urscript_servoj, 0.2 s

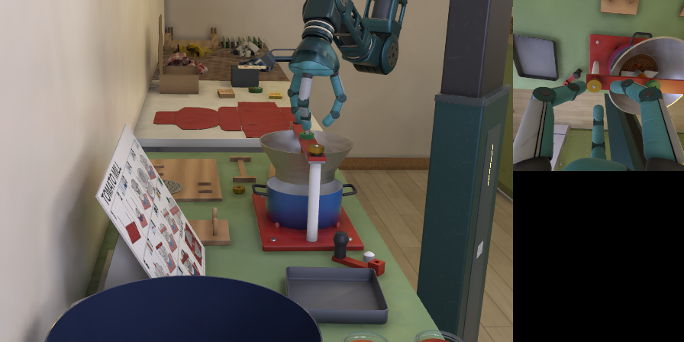R joints -87 12 116 8 -88 169, 87 403 1029, 0 0 -100, 17 -99 0, 44, tips 0 -30 153, 26 15 152, -26 15 153. Torso joints 820. Base. Camera -557 1666 1356, 50 -82 -30, -85 -53 2
servoj([-1.5110, 0.2090, 2.0187, 0.1478, -1.5445, 2.9583])
rq_move(180)
set_thumb([0.000, -0.030, 0.153])
set_index([0.026, 0.015, 0.152])
set_middle([-0.026, 0.015, 0.153])
set_torso([0.820])
set_base([0.000, 0.000, 0.0000])

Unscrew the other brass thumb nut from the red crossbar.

servoj([-1.5280, 0.1978, 1.9976, 0.1476, -1.5078, 2.9526])
rq_move(179)
set_thumb([0.000, -0.031, 0.152])
set_index([0.026, 0.016, 0.152])
set_base([0.000, 0.000, 0.0001])
